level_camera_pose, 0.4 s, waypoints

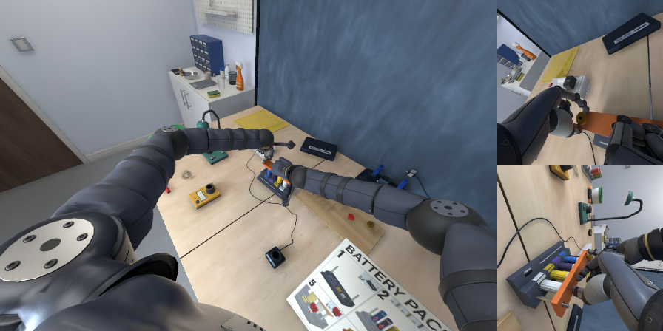R 158 574 515, 39 74 55, -81 -1 58, 2, tips 14 34 125, 16 60 125, 6 44 74, -10 40 66, -21 39 59. L 91 568 599, 0 100 0, -20 0 -98, 5, tips -1 -33 124, 31 -60 125, 7 -45 70, -10 -42 62, -22 -40 56. Base. Head 29 46. Camera 687, 0 71 70, 100 0 0
R540643379539574555419499558002t500500500i500500500m500500500r500500500l500500500 L523642400500600500480500402005t500500500i500500500m500500500r500500500l500500500 B500500500 E500500

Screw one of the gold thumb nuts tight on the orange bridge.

R540645379539574554419500558003t502500500i500502501l500500501 L523642400500600500480500402013t517504499i484496500m500500499l501500499
